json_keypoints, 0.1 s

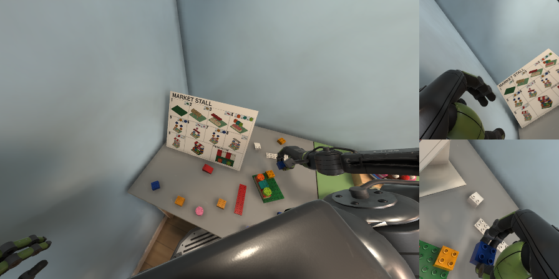R 280 -435 84, 1 1 -100, 96 -26 1, 25, tips 14 26 124, 24 65 126, 6 67 125, -10 42 56, -22 42 51. L 198 302 271, 55 -54 -64, -45 46 -77, 42, tips 15 -18 124, 24 -76 126, 6 -75 125, -10 -40 66, -21 -39 59. Base. Head -19 51. Camera 90 -25 637, 60 -21 -77, -32 -95 0
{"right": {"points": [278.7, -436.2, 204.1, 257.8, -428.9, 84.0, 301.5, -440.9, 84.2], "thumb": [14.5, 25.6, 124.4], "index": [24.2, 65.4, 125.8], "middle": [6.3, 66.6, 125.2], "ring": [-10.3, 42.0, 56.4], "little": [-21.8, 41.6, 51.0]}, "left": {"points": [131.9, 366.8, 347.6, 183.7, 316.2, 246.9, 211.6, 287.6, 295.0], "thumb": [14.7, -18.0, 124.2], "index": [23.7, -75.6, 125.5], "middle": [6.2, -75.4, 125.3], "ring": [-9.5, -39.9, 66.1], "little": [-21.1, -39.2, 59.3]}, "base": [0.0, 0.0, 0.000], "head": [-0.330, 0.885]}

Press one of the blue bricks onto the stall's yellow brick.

{"right": {"points": [276.6, -400.0, 195.8, 262.6, -396.5, 75.7, 292.5, -400.6, 75.9], "thumb": [19.4, 59.7, 110.4], "index": [21.2, 46.2, 118.7], "middle": [5.5, 50.6, 118.3], "ring": [-10.5, 42.1, 56.4], "little": [-21.3, 41.1, 50.8]}, "left": {"thumb": [14.7, -18.1, 124.2], "index": [24.2, -76.3, 125.5], "middle": [6.1, -75.2, 125.3], "ring": [-9.5, -39.9, 66.3], "little": [-20.8, -39.3, 58.4]}, "base": [-0.2, 0.0, 0.000]}
